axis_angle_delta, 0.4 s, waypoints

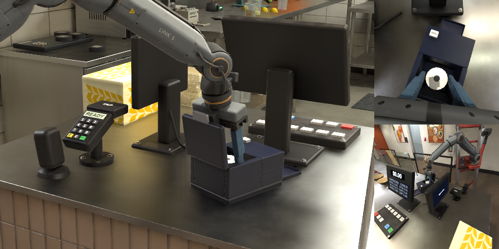R 211 -758 79, 16 -21 -96, -82 -58 -1, 68. Camera -1163 -272 625, 92 -26 -30, -26 -96 1

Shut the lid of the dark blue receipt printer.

position: -0.7 1.6 15.3; rotation: 0.01 0.06 -1.00 10.1
